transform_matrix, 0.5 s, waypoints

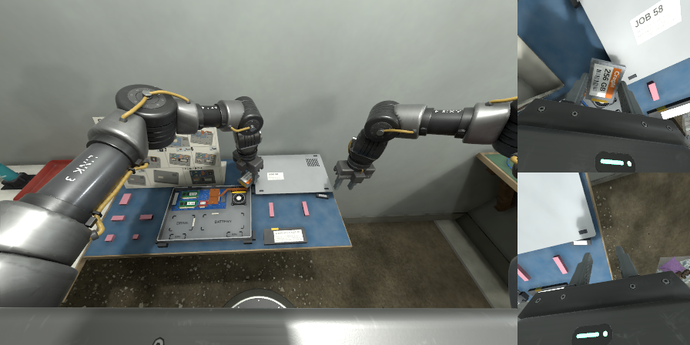R 520 -319 89, 0 0 -100, 4 -100 0, 43. L 578 40 74, 0 1 -100, -65 -76 -1, 53. Base. Head 0 50. Camera 127 -1 642, 64 0 -77, 0 -100 0
right matrix: 0.999 0.040 -0.003 0.520 0.040 -0.999 -0.004 -0.319 -0.004 0.004 -1.000 0.089; gripper: 0.043
left matrix: 0.761 -0.649 0.004 0.578 -0.649 -0.761 0.007 0.040 -0.001 -0.008 -1.000 0.074; gripper: 0.053
base: 0.000 0.000 0.000
head: 0.002 0.877

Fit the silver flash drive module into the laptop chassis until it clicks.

right matrix: 0.999 0.040 -0.003 0.520 0.040 -0.999 -0.005 -0.318 -0.003 0.005 -1.000 0.089
left matrix: 0.964 0.267 -0.003 0.504 0.267 -0.964 -0.002 0.127 -0.003 0.001 -1.000 0.073; gripper: 0.041
base: 0.000 0.000 0.001
head: 0.002 0.876
